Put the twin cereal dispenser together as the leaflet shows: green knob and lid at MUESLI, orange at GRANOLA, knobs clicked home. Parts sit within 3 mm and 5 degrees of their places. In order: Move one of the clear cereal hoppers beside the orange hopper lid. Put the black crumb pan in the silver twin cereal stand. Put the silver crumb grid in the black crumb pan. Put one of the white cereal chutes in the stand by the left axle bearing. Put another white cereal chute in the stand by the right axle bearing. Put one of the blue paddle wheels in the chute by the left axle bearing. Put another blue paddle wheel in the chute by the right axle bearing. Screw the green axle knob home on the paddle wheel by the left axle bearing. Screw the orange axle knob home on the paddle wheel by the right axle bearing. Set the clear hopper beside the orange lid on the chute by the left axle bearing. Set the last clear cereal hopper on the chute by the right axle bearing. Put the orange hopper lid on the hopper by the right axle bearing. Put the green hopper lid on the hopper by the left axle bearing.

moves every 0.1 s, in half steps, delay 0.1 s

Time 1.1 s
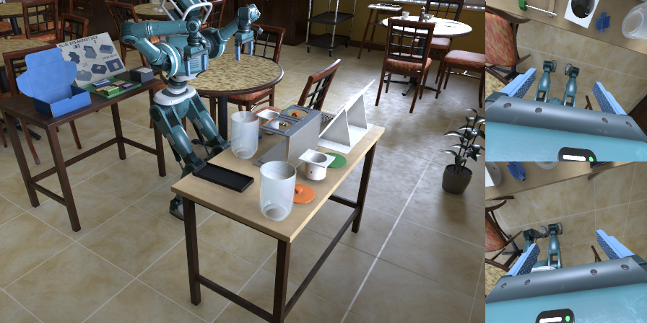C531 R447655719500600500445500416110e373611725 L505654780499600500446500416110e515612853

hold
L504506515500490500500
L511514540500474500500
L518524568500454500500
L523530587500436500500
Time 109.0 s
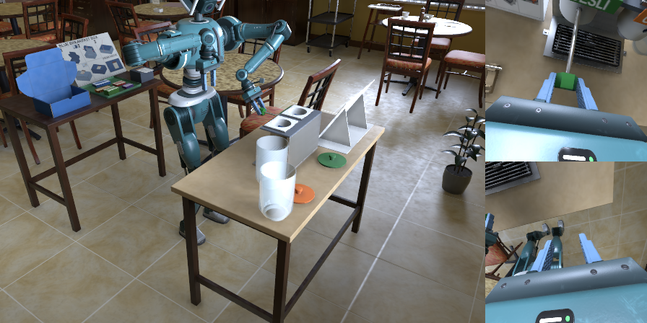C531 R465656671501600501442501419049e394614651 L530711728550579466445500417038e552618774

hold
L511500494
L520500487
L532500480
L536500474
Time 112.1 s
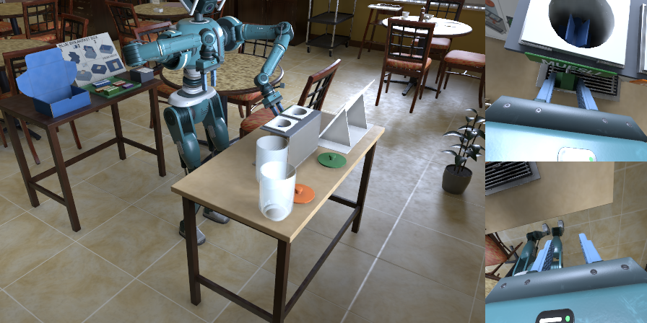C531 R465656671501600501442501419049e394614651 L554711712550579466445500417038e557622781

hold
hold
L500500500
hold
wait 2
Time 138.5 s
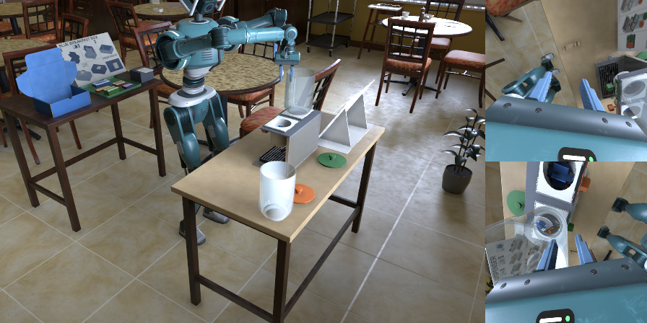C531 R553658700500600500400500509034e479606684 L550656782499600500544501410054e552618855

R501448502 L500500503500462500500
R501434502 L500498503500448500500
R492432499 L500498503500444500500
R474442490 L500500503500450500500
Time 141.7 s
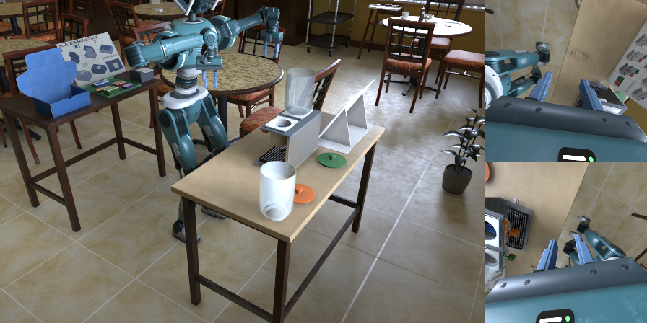C531 R467656675501600501400501496034e398615647 L538656796499600501588501453054e531618868

B473483547
B471481552
B469480557
B466478562
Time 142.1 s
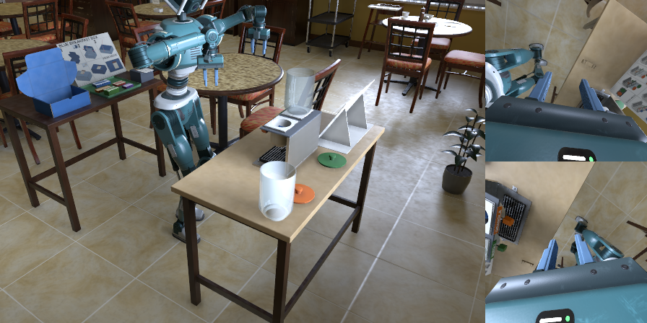C531 R467656680501600501402501481034e404615642 L519656811499600501594501467054e502618881

B464476566
B462474570
B461473573
B459472575
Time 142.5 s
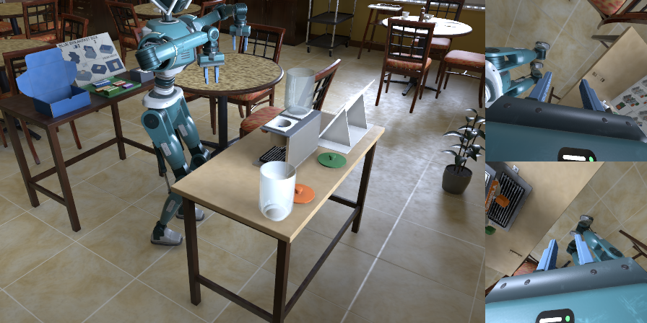C531 R467656688500600501408501462034e412615638 L492656826499600500599501486054e460618891

B457471579
B456470582
B455469584
B454468585
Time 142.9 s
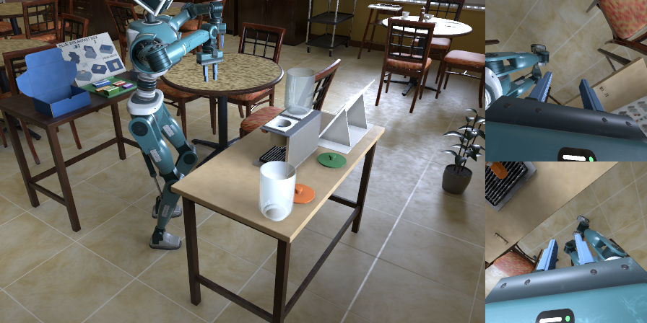C531 R465656697500600501419501441034e424615635 L456656837499600500599501510054e410618892

B454468586
B453467587
B453467588
B452467589
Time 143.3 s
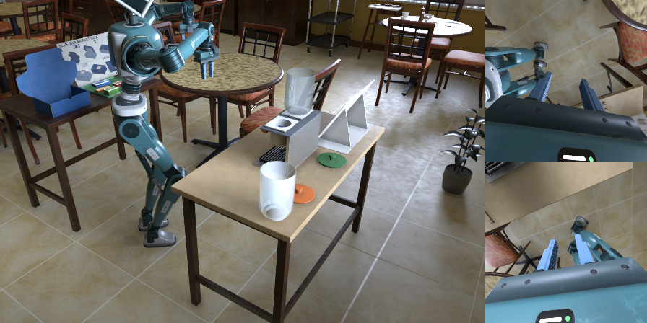C531 R460656705500600501437501422034e436615635 L416656838499600500594501535054e357618880

B453467588
B452467589
B453467588
B454468585
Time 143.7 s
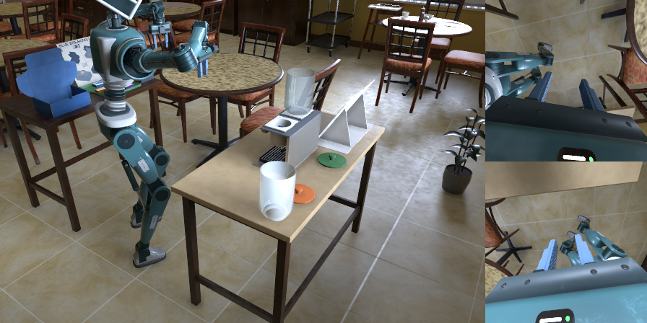C531 R454656712500600501459501409034e449615638 L376656829499600500581501558054e309618854

B455469584
B456470582
B457471580
B458472577
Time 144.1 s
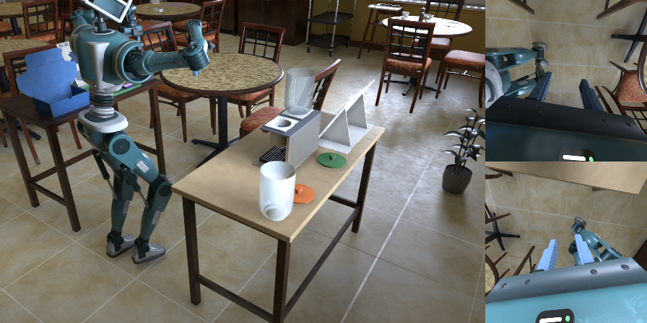C531 R446656716500600501483501402034e459615644 L343656812499600499565501576054e271618820

B459472574
B461473571
B464475568
B466478563
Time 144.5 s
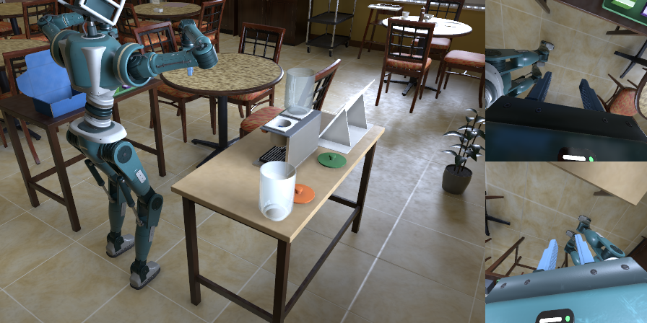C531 R439656719499600501504501400034e467615650 L318656790499600499547501588054e246618783

B468479559
B470481555
B472482550
B475484545
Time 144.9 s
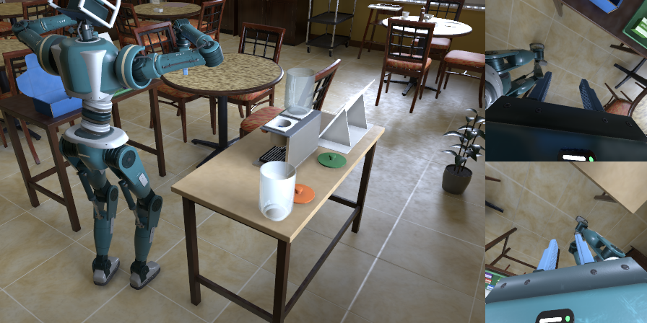C531 R433656720499600501520501402034e472615657 L302656770499600499532501595054e232618751

B478486540
B481488535
B483490530
B487492524
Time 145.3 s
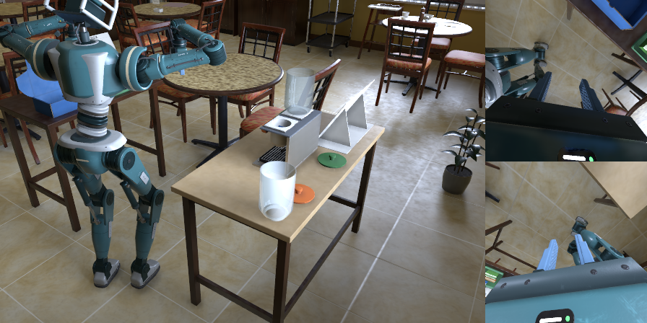C531 R429656720499600501531501405034e474615661 L293656755500600499521501598054e226618730

B490494518
B493496512
B496498507
B497499504
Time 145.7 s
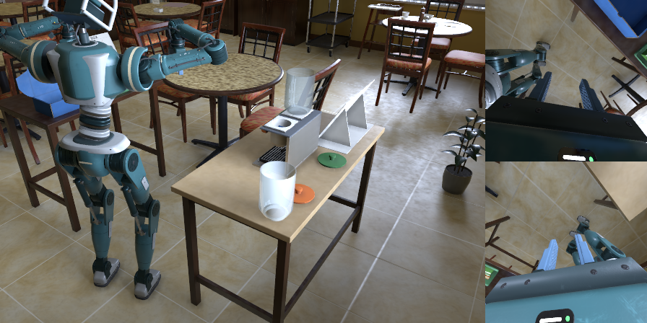C531 R428656720499600501534501406034e475615663 L290656750500600499518501598054e224618722

B493499508
B484499516
B475498525
B466497534
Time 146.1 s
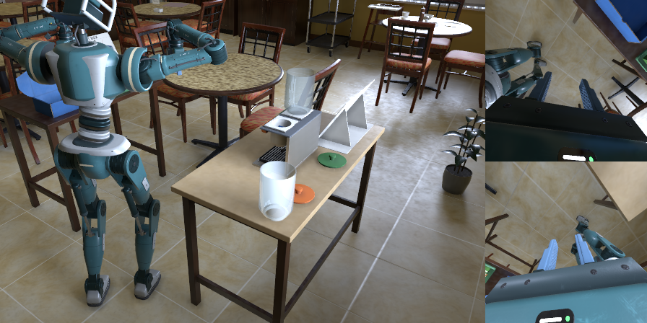C531 R424656718499600500538501408034e474615663 L286656743499600499514501599054e220618711

B459496542
B452495549
B446494555
B440493562
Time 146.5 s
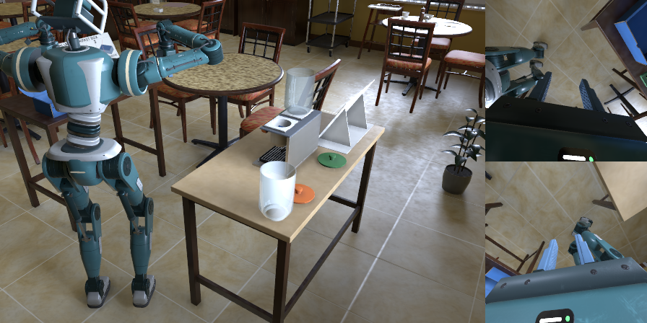C531 R412656709499600500551501414034e470615662 L272656715500600499500501600054e212618674

B436492566
B433492569
B430491572
B428491575
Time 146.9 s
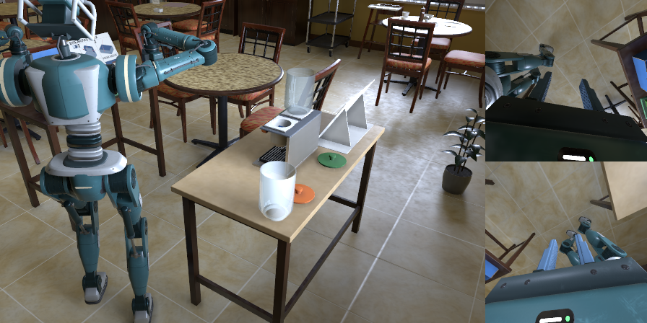C531 R398656694499600500567501426034e464615659 L260656671500600499479501598054e209618619

B429491574
B429491573
B430491572
B432491570
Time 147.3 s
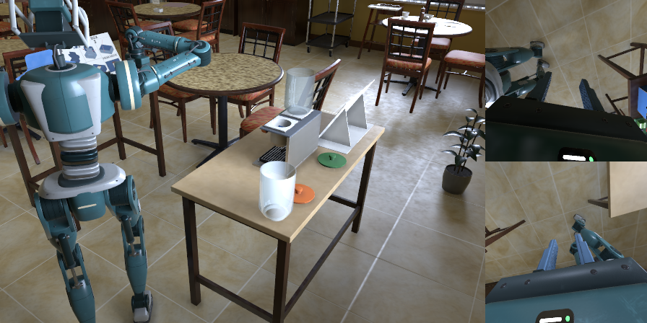C531 R387656675499600500581501442034e458615655 L256656622500600499459501591054e218618561

R502500499 B437492566
B442493561
B447494555
B453495548
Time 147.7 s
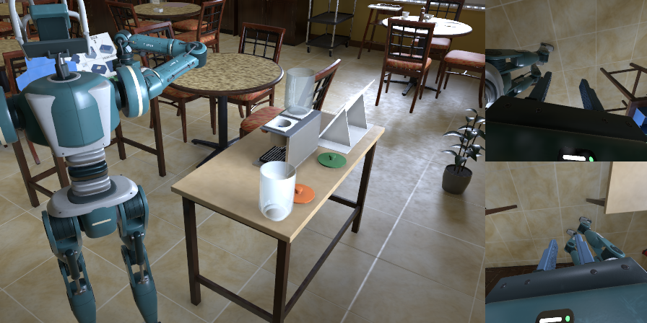C531 R381656657499600500591501458034e454615651 L262656582500600499443501582054e236618515

B460496541
B468497534
B475498526
B484499516
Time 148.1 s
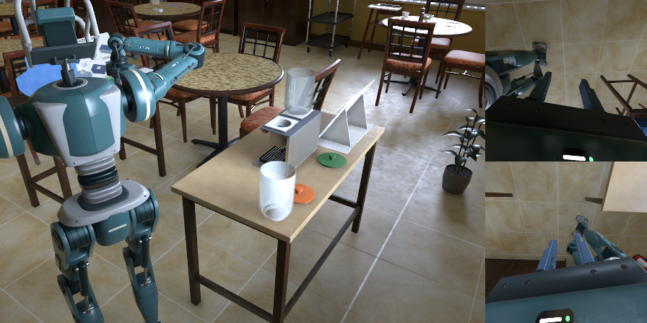C531 R379656647499600500595501468034e453615649 L269656560500600499435501576054e249618490

B492500508
B497500502
B494498501
B488496502
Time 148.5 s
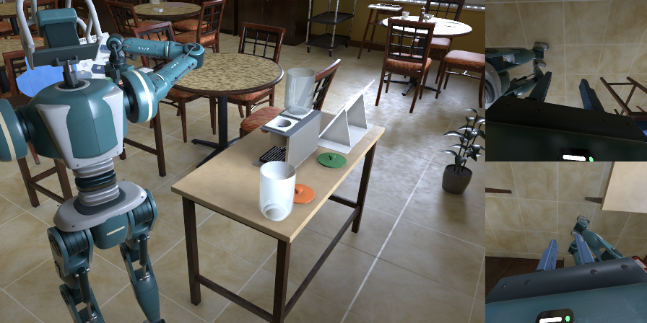C531 R379656646499600500595501469034e453615648 L270656557501600499434501575054e252618486

B481495503
B476493504
B470491505
B466490506
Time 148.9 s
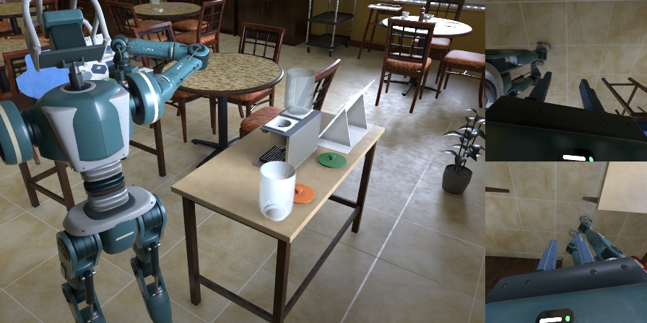C531 R387656639499600500595501470034e460615643 L280656548501600499433501574054e261618479

B461489506
B456487507
B452486508
B447484509
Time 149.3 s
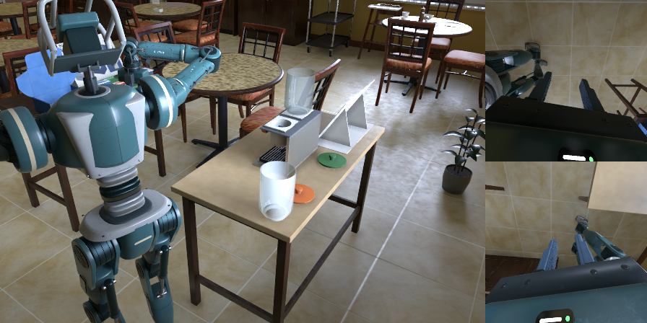C531 R399656629499600500596501472034e474615634 L294656537501600499431501573054e278618466

B444483510
B441482510
B437481511
B434480511
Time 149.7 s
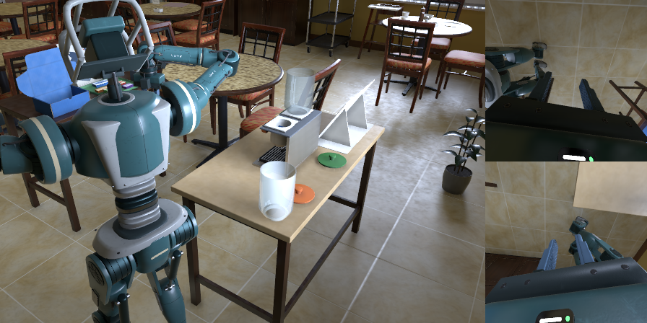C531 R418656615499600500597501475034e492615622 L315656520501600499429501571054e301618449

B433480511
B431479511
B429479512
B428478513
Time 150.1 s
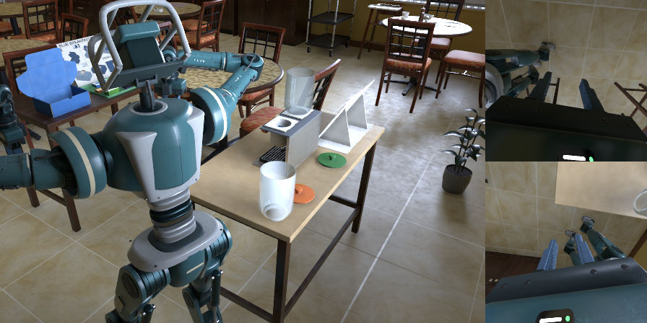C531 R441656600499600500598501478034e515615609 L341656501501600499427501568054e330618430

B427478513
B427478512
B427478512
B427478512
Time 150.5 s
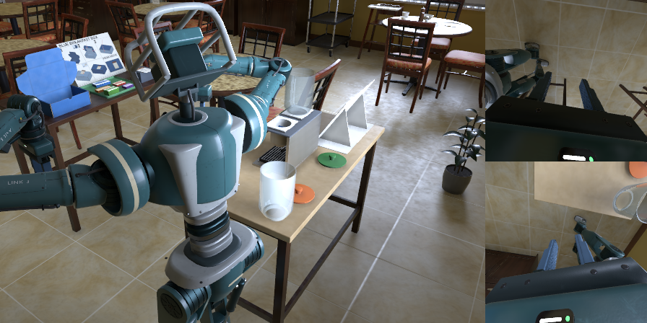C531 R466656584499600500598501482034e539615596 L370656482501600499424501565054e361618410

B429478512
B431479512
B433480511
B435481511
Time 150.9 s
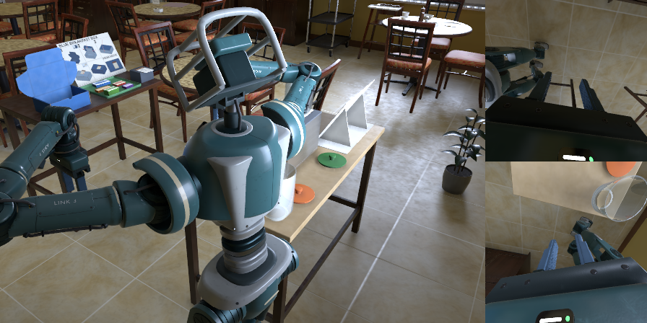C531 R490656570499600500599501485034e562615585 L397656464501600499422501563054e391618392

B437481511
B441482510
B446484509
B449485508
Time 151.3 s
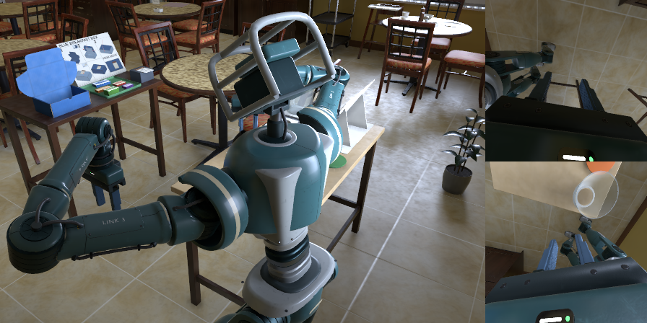C531 R511656559499600500599501488034e583615576 L422656450501600499420501560054e417618378

B453486508
B457487507
B462489507
B468490506
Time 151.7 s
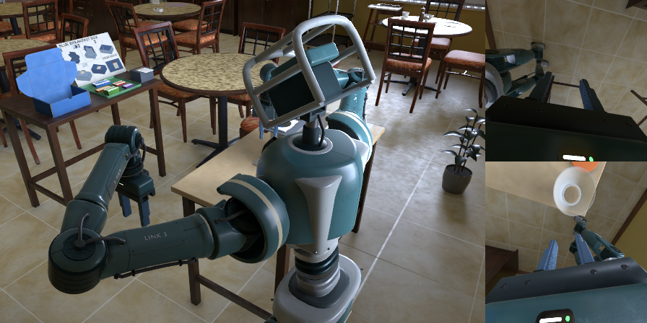C531 R527656551499600499600501490034e598615569 L440656440501600499419501559054e437618368

B473492505
B478493503
B483495502
B489497502
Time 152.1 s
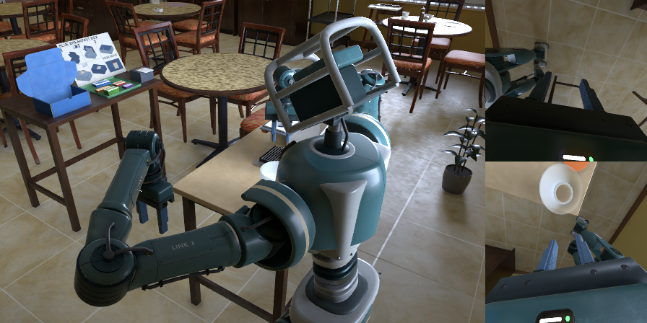C531 R535656547499600500600501491034e606615566 L449656435501600499418501558054e447618363

B495499501
hold
hold
hold
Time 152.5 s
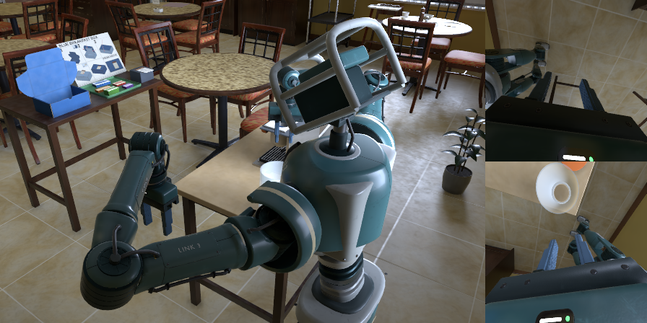C531 R535656546499600499600501492034e607615566 L450656435501600499418501558054e448618363

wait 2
B499499501
B499496502
B498493502
B497491503
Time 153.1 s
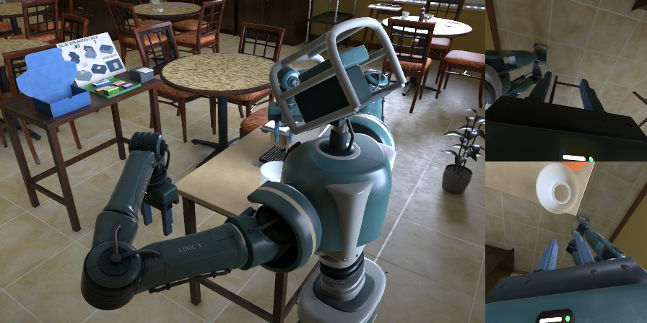C531 R536656547499600500600501492034e608615567 L451656435501600499418501557054e450618363

B496489504
B496486506
B495484507
B494482507
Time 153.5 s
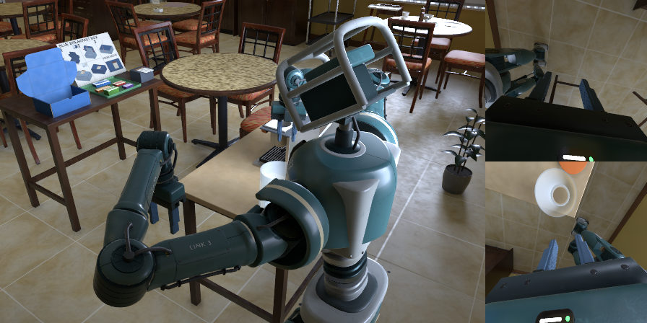C531 R539656550499600499600501494034e611615571 L456656437501600499417501556054e456618365

B493480508
B493477509
B492476510
B491474510
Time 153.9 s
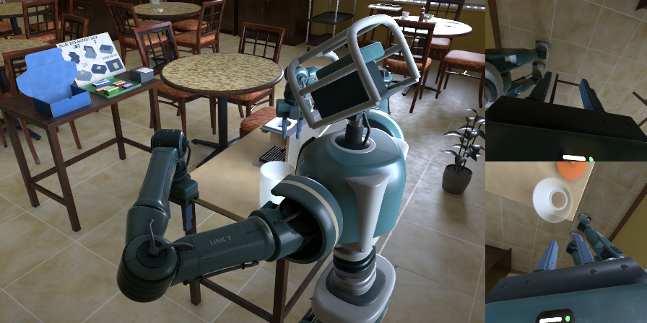C531 R544656554499600499600501496034e615615578 L463656439501600499416501554054e466618368

B491472511
B491469512
B490468513
B489467513
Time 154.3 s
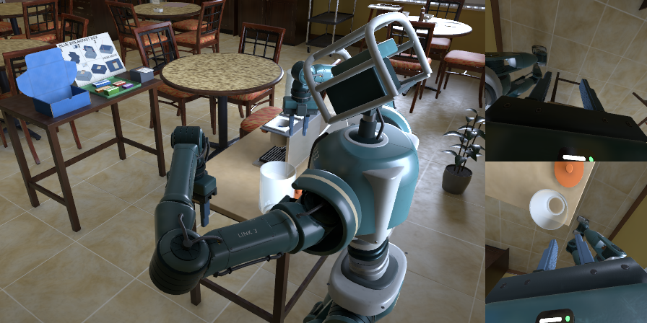C531 R551656561499600499600501499034e621615587 L474656444501600499414501551054e479618372

B489465514
B488464514
B488463515
B488462515
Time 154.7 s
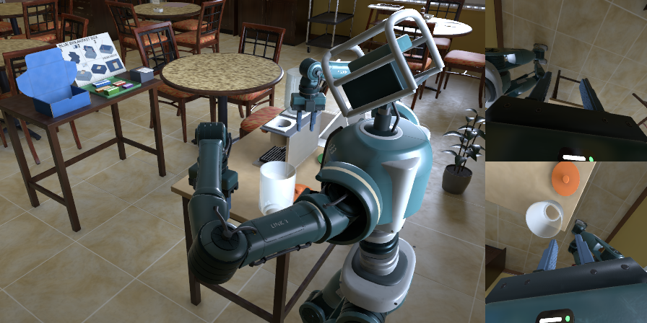C531 R559656570499600499600501503034e628615599 L487656449501600499412501548054e495618378

B488460516
B487460516
B487459516
B487459516
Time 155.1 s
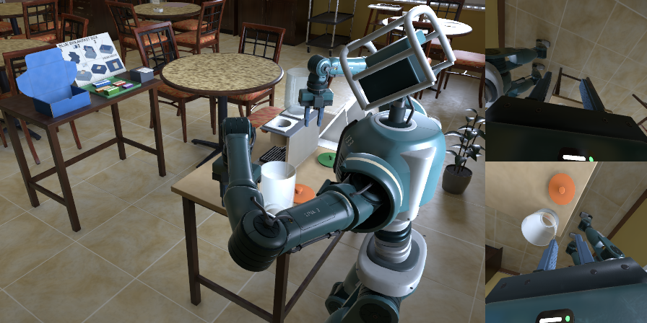C531 R567656580499600499600501508034e635615612 L501656456501600499410501543054e513618385

B487458516
B487458517
B487459517
B487459517
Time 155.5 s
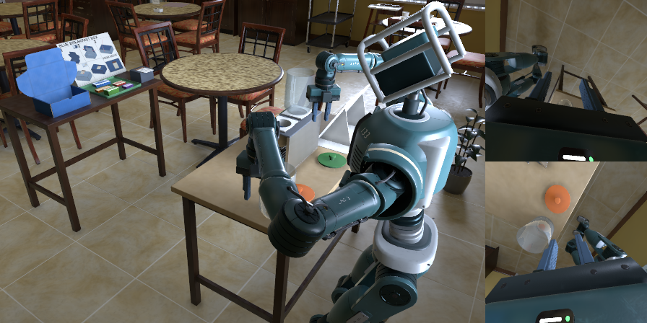C531 R575656591499600499599501513034e642615627 L515656464501600499408501539054e531618394

B487459516
B487459516
B487459516
B487460516
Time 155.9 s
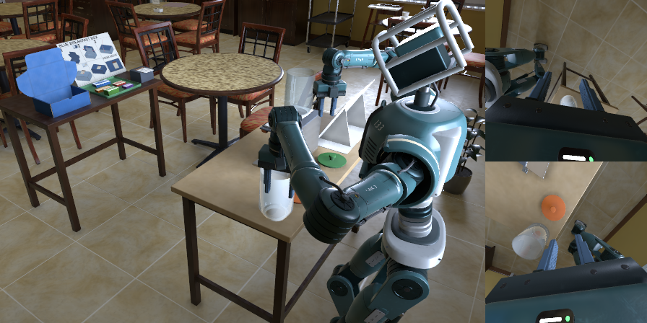C531 R583656602499600499598501517034e647615641 L529656472501600499406501535054e548618403

B487461515
B488462515
B488463515
B489464514
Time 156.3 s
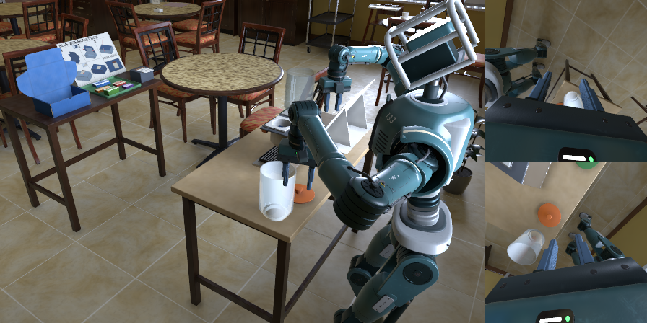C531 R590656613499600499598501522034e652615655 L542656481501600499405501530054e564618413

B489466513
B490467513
B490469513
B490471512
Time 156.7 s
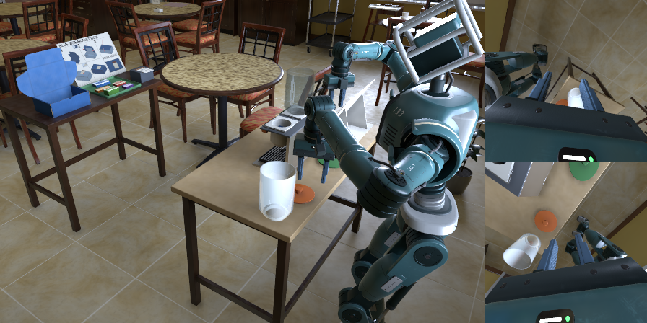C531 R595656623499600499597501526034e656615667 L552656489501600499404501526054e576618421

B491472511
B492474510
B492476509
B493478509
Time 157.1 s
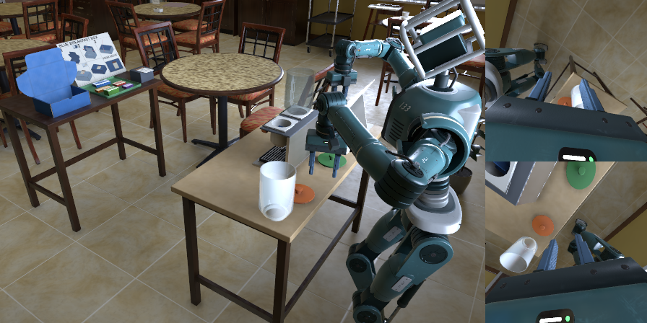C531 R599656631499600499596501529034e659615676 L561656496501600499403501523054e587618429

B494480508
B494483507
B495485506
B496487505
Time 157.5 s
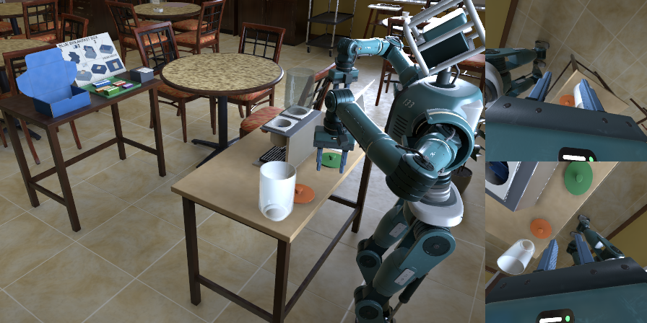C531 R602656637499600499595501531034e660615683 L567656501501600499402501521054e594618434

B497490504
B497492503
B498495502
B499497501
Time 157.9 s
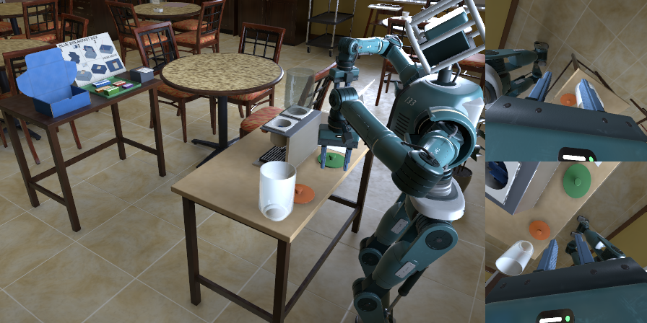C531 R603656640499600499595501532034e661615686 L569656503501600499402501520054e597618436

hold
hold
hold
hold
